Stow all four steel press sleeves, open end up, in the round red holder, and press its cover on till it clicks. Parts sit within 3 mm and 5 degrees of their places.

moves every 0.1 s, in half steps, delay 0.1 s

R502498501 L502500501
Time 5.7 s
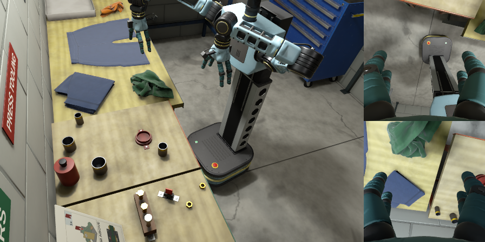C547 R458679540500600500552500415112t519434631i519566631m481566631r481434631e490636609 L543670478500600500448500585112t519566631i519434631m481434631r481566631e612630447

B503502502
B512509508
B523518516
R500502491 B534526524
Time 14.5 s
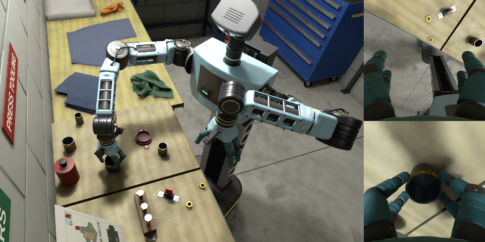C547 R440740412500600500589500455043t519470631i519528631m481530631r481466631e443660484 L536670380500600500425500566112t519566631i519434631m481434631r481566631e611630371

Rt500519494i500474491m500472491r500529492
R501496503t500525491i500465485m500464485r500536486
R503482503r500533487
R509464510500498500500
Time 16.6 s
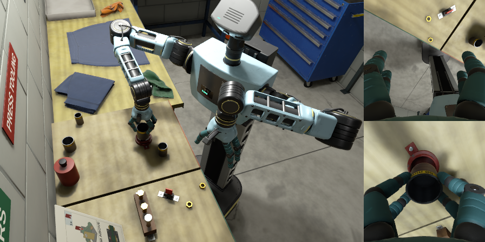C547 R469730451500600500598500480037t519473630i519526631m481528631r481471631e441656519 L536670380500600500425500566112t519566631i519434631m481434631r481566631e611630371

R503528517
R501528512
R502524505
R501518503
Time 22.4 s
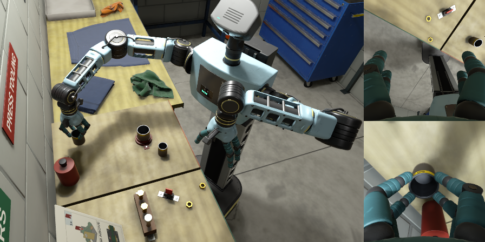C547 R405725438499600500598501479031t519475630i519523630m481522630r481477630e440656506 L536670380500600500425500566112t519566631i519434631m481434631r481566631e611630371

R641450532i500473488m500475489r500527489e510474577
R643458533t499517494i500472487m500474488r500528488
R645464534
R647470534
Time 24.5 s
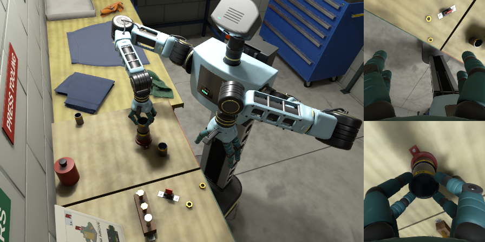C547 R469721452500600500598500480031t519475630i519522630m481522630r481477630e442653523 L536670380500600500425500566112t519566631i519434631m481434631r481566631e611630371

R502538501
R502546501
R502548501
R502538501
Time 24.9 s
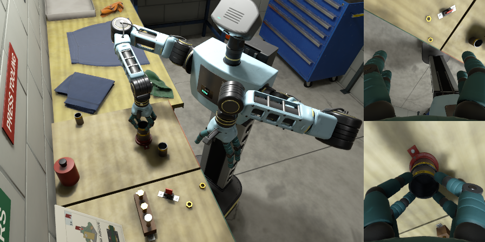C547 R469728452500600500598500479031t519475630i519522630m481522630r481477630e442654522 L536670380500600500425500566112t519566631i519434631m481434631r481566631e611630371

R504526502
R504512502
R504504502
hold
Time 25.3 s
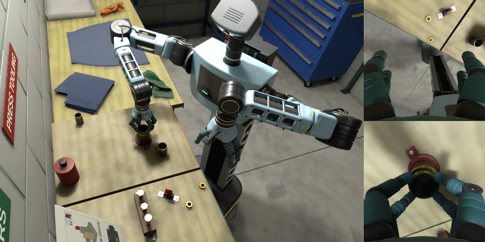C547 R469732452500600500598500479031t519475630i519522630m481522630r481477630e441656520 L536670380500600500425500566112t519566631i519434631m481434631r481566631e611630371

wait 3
Rt500508498i501485495m501486495r501515495
R502494501t500501500i500501500m500501500r500501500
R502482501t500498500i500502500m500502500r500498500
R505468498500498500500t500497500i500503500m500503500r500497500
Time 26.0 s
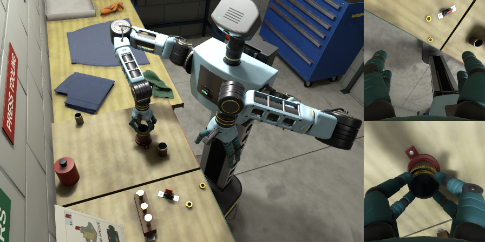C547 R469732452500600500598500479034t519474630i519524631m481524630r481476631e441656520 L536670380500600500425500566112t519566631i519434631m481434631r481566631e611630371

R526458481500492500500e500472471
R552460462500484500500t500499500i500503500m500503500r500498500e497462433
R577478440500478500500m500503500r500498500e497456394
R591498429500472500500t500499500i500502500m500503500r500498500
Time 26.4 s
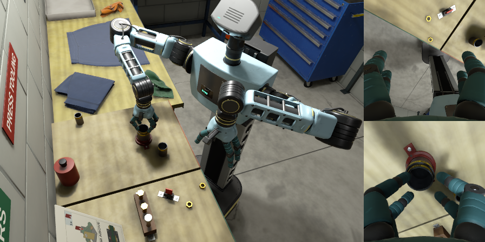C547 R473726449500600500599500484039t519472630i519527631m481526630r481473631e441651512 L536670381500600500425500566112t519566631i519434631m481434631r481566631e611630371

R595514424500470500500t500499501
R593522428500470500500i500501501m500502501r500498501
R576528442499476497500
R554530463i500501500
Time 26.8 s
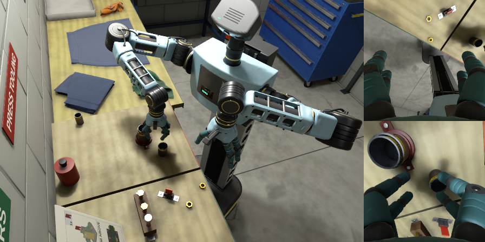C547 R487728437499600501600501500042t519471631i519529631m481529631r481471631e443648490 L536670380500600500425500566112t519566631i519434631m481434631r481566631e611630371

R529522480497492497500
hold
hold
R501502503
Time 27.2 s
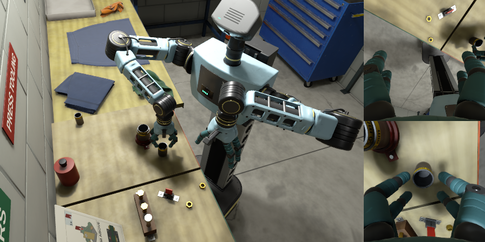C547 R492731433500600500600500505042t519471631i519529631m481530631r481470631e444650486 L536670380500600500425500566112t519566631i519434631m481434631r481566631e611630371

hold
hold
R498514504t500502499i500498500m500497499r500503499
R498528505t500506499i500491499m500490498r500510498
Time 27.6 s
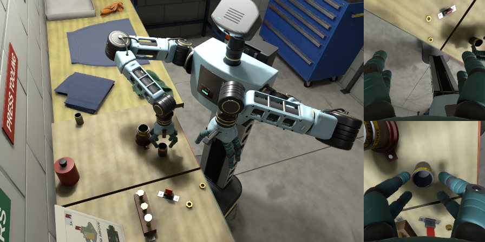C547 R493732433501600500600499505043t519471631i519529631m481530631r481470631e444650486 L536670380500600500425500566112t519566631i519434631m481434631r481566631e611630371

R498536505t500502500i500497500m500497500r500504500
R498536504t500506499i500491498m500490498r500510498
R499528502t500502500i500497500m500497500r500503500
R501518503t500504501i500497501m500497501r500504501
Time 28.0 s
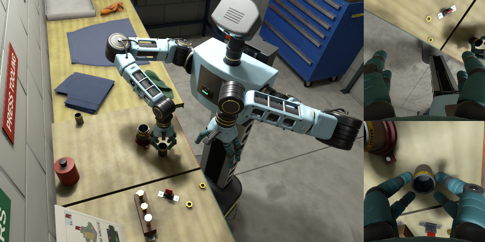C547 R492737433501600500600499506030t519476630i519522630m481522630r481479630e444653485 L536670380500600500425500566112t519566631i519434631m481434631r481566631e611630371

Rt500503501i500498501m500503501r500497501
R501502503t500504501i500497501
Rt500501500i500496500
Rt500501500i500499500m500499500r500501500
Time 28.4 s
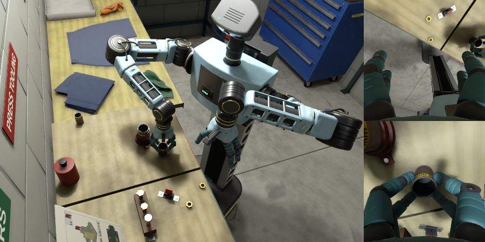C547 R492739433501600500600499505025t519479632i519520631m481523631r481477631e444653484 L536670380500600500425500566112t519566631i519434631m481434631r481566631e611630371

Rt500505498i500494498m500492498r500508498
Rt500507497i500492497m500490497r500511497
Rt500506498i500492497m500492498
Rt500506498i500490496m500491497r500509497
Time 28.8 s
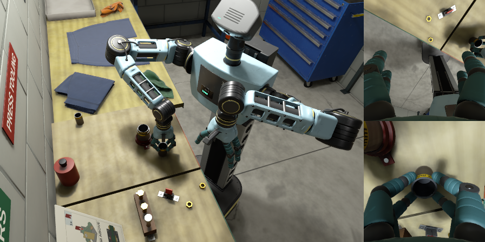C547 R492739433501600500600499505021t519482630i519519631m481520630r481480630e444654484 L536670380500600500425500566112t519566631i519434631m481434631r481566631e611630371

R501490503t499507498i500487496m500488497r500512497
R501476503i500488496
R496450505r500512496e501470518
R489420510
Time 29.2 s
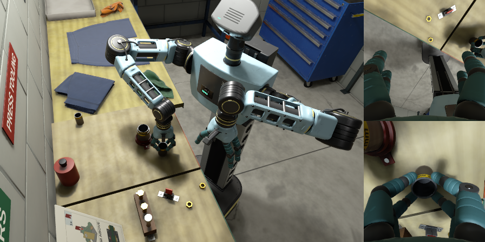C547 R492738433501600500600499505020t519482630i519518630m481519630r481480631e444653485 L536670380500600500425500566112t519566631i519434631m481434631r481566631e611630371

R477400523t500508498i500488496m500488496r500513496
R462394536t500509497i500486495m500486495r500515495
R445402550t500510497i500484494m500484494r500517494
R429416561t500511496i500483493m500483493r500517493
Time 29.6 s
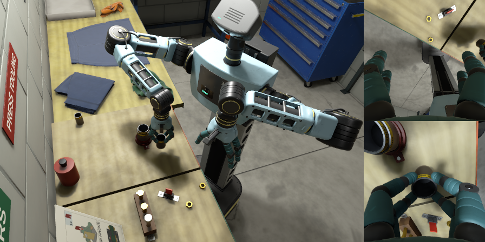C547 R488722437501600499600500505019t519482630i519518630m481519631r481481631e442646498 L537670380500600500425500566112t519566631i519434631m481434631r481566631e611630371

R418440571502500501500
R412466575
R422494568
R442514553
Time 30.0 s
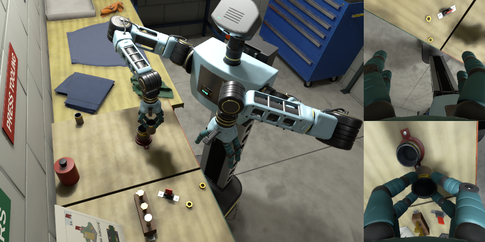C547 R475713447501600499600499505019t519483630i519518630m481519630r481481630e442650518 L536670380500600500425500566112t519566631i519434631m481434631r481566631e611630371

R466520533
hold
R495506507
hold
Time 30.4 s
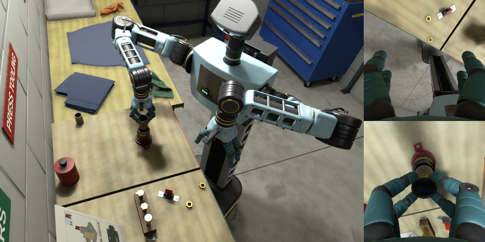C547 R469716452501600500600499505019t519483630i519518630m481519630r481481630e443653524 L536670380500600500425500566112t519566631i519434631m481434631r481566631e611630371

hold
hold
R503504503
R503510503
R503518503
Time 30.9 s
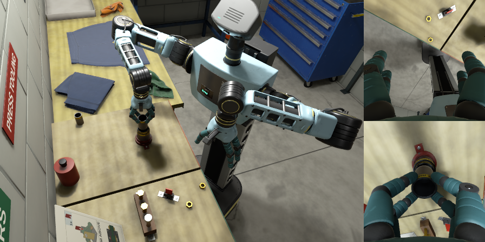C547 R469717453500600500600500505019t519483630i519518630m481519630r481481630e443653524 L536670380500600500425500566112t519566631i519434631m481434631r481566631e611630371

R501522503
R501530503e499502493
R502538501
R502546501
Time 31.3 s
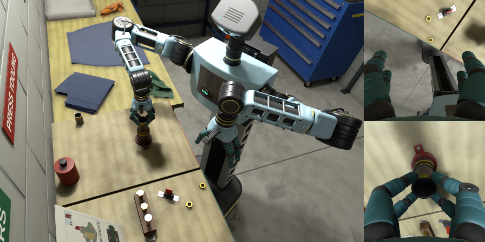C547 R469721453500600500600500505019t519483630i519518630m481519630r481481630e442654523 L536670380500600500425500566112t519566631i519434631m481434631r481566631e611630371

R502548501
R501540503
R501526503
R501512503
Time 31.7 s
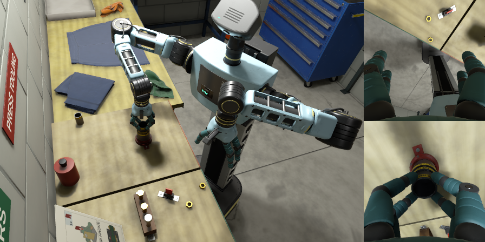C547 R468729453500600500600500505019t519483630i519518630m481519630r481481630e442656522 L536670380500600500425500566112t519566631i519434631m481434631r481566631e611630371

Rt499509497i500482493r500517493
hold
hold
Rt500505498i500491497m500491497r500509497
R502496501t501500500i500501500m500499500r500501500
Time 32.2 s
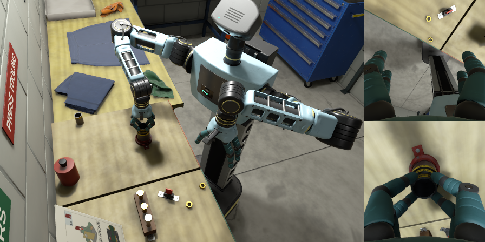C547 R468730453500600500600500505019t519483630i519517630m481519630r481481630e442656522 L536670380500600500425500566112t519566631i519434631m481434631r481566631e611630371

R499482502t500498500i500502500m500502500r500498500
R492468503t500496500i500504500m500504500r500496500
R459460513
R424462523
